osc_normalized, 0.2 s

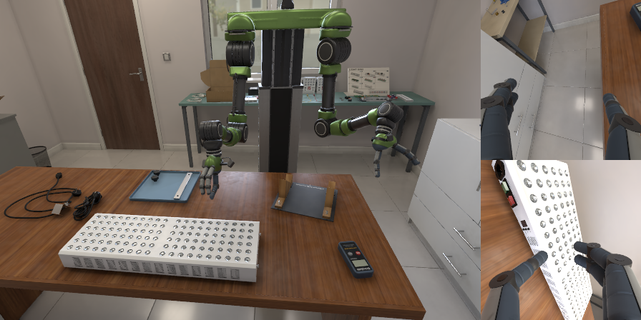R 623 -345 168, 76 -12 -64, 60 -24 76, 39, tips 0 -29 146, 12 28 146, -12 28 147. L 491 400 183, 64 28 -72, -3 -92 -38, 126, tips 0 75 145, 12 -74 147, -12 -74 147. Base. Camera 1424 -205 704, -89 -2 -45, -1 100 -3

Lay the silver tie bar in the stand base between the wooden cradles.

[-0.068, -0.155, -0.011, -0.302, 0.118, 0.209, 0.38, 0.000, 0.000, 0.000, 0.000, 0.000, 0.000, 0.000, 0.000, 0.000, 0.000, 0.000, 0.000, 0.000, 0.000, 0.000, -1.00, 0.000, 0.000, 0.000, 0.000, 0.000, 0.000, 0.000, 0.000, 0.000, 0.000, 0.000, 0.000]
